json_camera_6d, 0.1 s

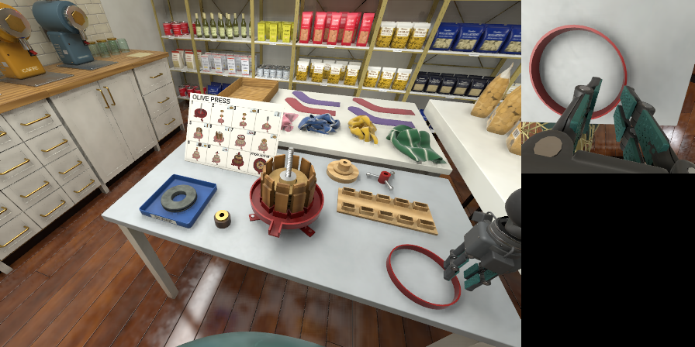R 479 238 513, -1 77 64, 83 37 -42, 30. Head 11 40. Camera 1353, 0 -77 -64
{"arm": {"position": [0.479, 0.238, 0.513], "rotation": [0.556, -0.529, 0.641, 0.831, 0.366, -0.418], "gripper": 0.030}, "head": [0.186, 0.698]}

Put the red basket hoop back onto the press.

{"arm": {"position": [0.497, 0.262, 0.516], "rotation": [0.580, -0.520, 0.627, 0.815, 0.367, -0.449], "gripper": 0.030}, "head": [0.189, 0.696]}
